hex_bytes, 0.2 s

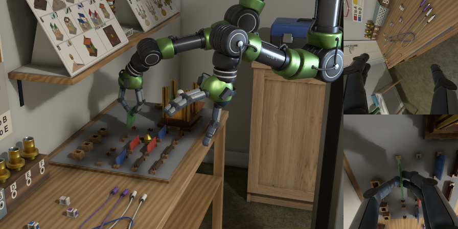R -149 691 1771, -1 100 0, 95 1 -31, 0, tips 0 -8 145, 12 9 147, -12 8 147. L 41 519 1224, -63 71 -31, 64 71 31, 126, tips 0 75 145, 12 -74 147, -12 -74 147. Base. Camera 790, 0 37 93, 100 0 0

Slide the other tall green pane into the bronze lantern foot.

9039016338767FF7DEFFF800800800800800800800800800800800800800800800000800800800800800800800800800800800800
